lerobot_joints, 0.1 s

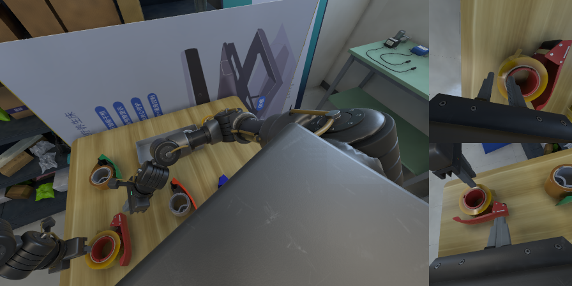R joints 48 19 -79 106 -43 -38 -109, 434 65 128, 24 62 -74, 93 -36 0, 0. L joints 79 35 -118 112 -59 -26 -42, 429 248 85, 9 0 -100, -43 -90 -4, 27. Torso joints 812. Base. Camera 103 -50 757, 42 -39 -82, -69 -73 0
{"right_j1.pos": 47.5, "right_j2.pos": 19.2, "right_j3.pos": -78.6, "right_j4.pos": 105.9, "right_j5.pos": -43.3, "right_j6.pos": -38.1, "right_j7.pos": -109.3, "right_grip.pos": 0, "left_j1.pos": 79.3, "left_j2.pos": 35.0, "left_j3.pos": -117.9, "left_j4.pos": 111.9, "left_j5.pos": -59.2, "left_j6.pos": -25.5, "left_j7.pos": -42.3, "left_grip.pos": 25, "t1.pos": 811.9, "forward.pos": 0.0, "left.pos": 0.0, "turn_left.pos": 0.0}

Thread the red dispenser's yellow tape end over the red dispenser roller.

{"right_j1.pos": 44.7, "right_j2.pos": 18.5, "right_j3.pos": -79.1, "right_j4.pos": 106.1, "right_j5.pos": -38.2, "right_j6.pos": -41.7, "right_j7.pos": -111.6, "right_grip.pos": 0, "left_j1.pos": 80.2, "left_j2.pos": 37.3, "left_j3.pos": -119.8, "left_j4.pos": 118.0, "left_j5.pos": -56.2, "left_j6.pos": -38.2, "left_j7.pos": -46.0, "left_grip.pos": 19, "t1.pos": 811.6, "forward.pos": 0.0, "left.pos": 0.0, "turn_left.pos": 0.0}
